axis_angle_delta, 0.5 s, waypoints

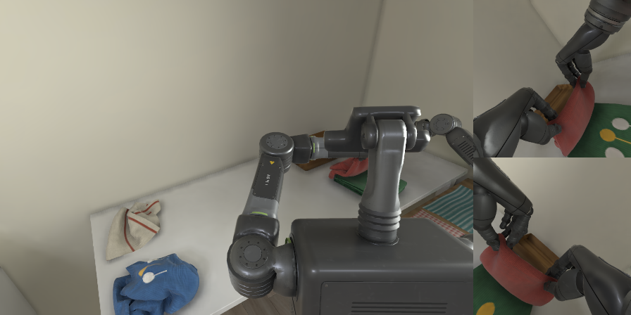R 675 -270 157, 31 29 -91, 66 62 42, 2, tips 14 35 125, 22 51 126, 3 53 126, -13 49 123, -28 49 109. L 606 -178 157, 42 -3 -91, -90 6 -42, 2, tips 16 -34 125, 22 -51 126, 9 -52 127, -13 -48 122, -28 -49 109. Base. Camera -257 218 675, 86 6 -51, 4 -100 -5

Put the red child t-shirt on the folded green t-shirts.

right position: -4.9 -3.9 -5.8; rotation: -0.13 0.76 0.63 0.2; gripper: 0.0; thumb: 0.6 4.1 -2.1; index: -0.3 -2.4 -1.2; middle: 0.2 -1.1 -0.6; ring: 0.1 -0.2 -0.1; little: 0.0 0.0 0.0
left position: -5.0 -3.9 -5.8; rotation: 0.34 0.69 -0.64 0.1; gripper: 0.0; thumb: 0.4 -4.0 -2.0; index: -0.4 2.2 -1.1; middle: -0.4 1.4 -0.7; ring: 0.0 0.0 0.0; little: 0.0 0.0 0.0
base: 0.0 0.0 0.0
